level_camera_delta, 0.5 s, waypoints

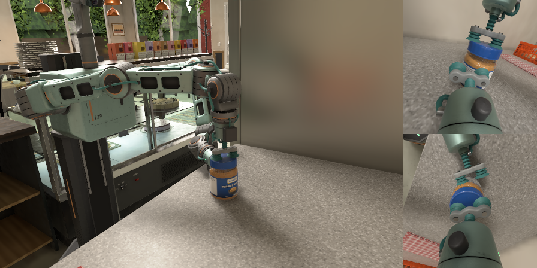R 50 307 695, -1 100 -1, 95 1 31, 0. L 51 360 737, 38 0 -93, -93 0 -38, 0. Camera 419, -1 32 95, 100 5 0

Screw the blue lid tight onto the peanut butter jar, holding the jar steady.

R501509495500603499500 L499502500500498500500
